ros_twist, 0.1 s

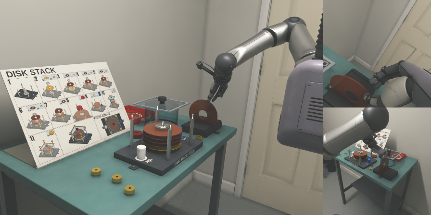R 430 -252 145, 38 0 -93, 0 -100 0, 18, tips 13 24 104, 20 54 105, 5 54 105, -8 34 56. Base. Camera 33 727 388, 52 -81 -27, -83 -55 5

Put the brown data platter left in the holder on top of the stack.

twist: {linear: {x: 0.017, y: -0.001, z: -0.044}, angular: {x: 0.00, y: 0.00, z: 0.00}}
gripper: {position: 0.018}
thumb: {thumb_x: 0.000, thumb_y: 0.000, thumb_z: 0.000}
index: {index_x: 0.000, index_y: 0.000, index_z: 0.000}
middle: {middle_x: 0.000, middle_y: 0.000, middle_z: 0.000}
ring: {ring_x: 0.000, ring_y: 0.000, ring_z: 0.000}
cmd_vel: {linear: {x: 0.000, y: 0.000}, angular: {z: 0.00}}
